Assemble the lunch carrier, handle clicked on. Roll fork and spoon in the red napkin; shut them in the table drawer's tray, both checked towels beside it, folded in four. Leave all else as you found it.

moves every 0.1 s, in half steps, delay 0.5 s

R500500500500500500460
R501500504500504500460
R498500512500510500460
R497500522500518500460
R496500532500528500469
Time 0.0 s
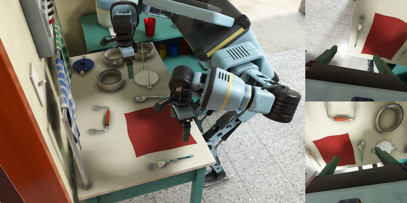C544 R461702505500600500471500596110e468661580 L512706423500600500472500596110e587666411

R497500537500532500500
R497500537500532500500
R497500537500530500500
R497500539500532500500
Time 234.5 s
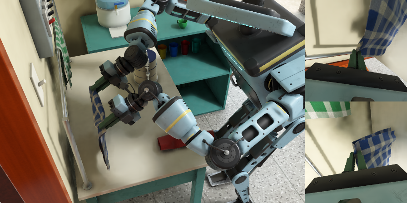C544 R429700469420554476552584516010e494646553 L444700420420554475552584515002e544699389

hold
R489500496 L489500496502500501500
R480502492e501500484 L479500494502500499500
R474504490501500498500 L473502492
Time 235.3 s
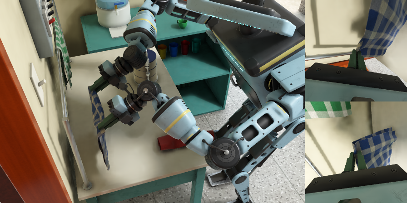C544 R428700469420554476552584516010e494647552 L443700419420554475552584516002e544699389

R510532503502500494500 L510534503502500492500e506506495
R521530506502500494500 L521532506502500494500
R526530510502500494500 L527530508502500494500
R527530508502500494500 L527530508502500492500
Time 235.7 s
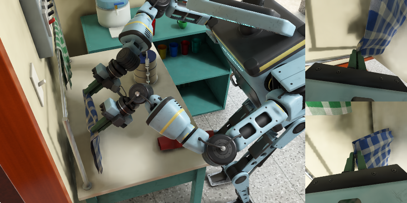C544 R423702467421557476554582516010e494649548 L438702418421557476554582517002e542698392

R527530508502500494500 L525528508502500492500
R527528508502500492500 L525528508502500494500
R525528508502500494500 L527528508502500494500
R527526508502500494500 L527528508502500494500
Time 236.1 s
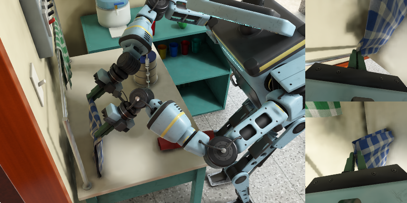C544 R425711468425562477559579518010e493651548 L440710419424561477559579518002e543700391

R526528510502500494500 L527528508502500494500
R526526510502500494500e499500502 L527526508502500494500
R527528508502500494500 L527528508502500494500
R527524506502500494500 L527526508502500494500
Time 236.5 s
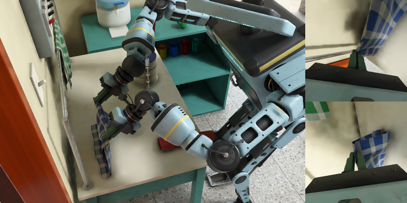C544 R431717470428565478563576519011e492653550 L446717420427565478562576519002e545703390

R527528508502500494500 L527528508502500494500
R527528508502500494500 L527526508502500494500
R527528508502500494500 L527526508502500494500
R527526508502500492500 L527528508502500492500
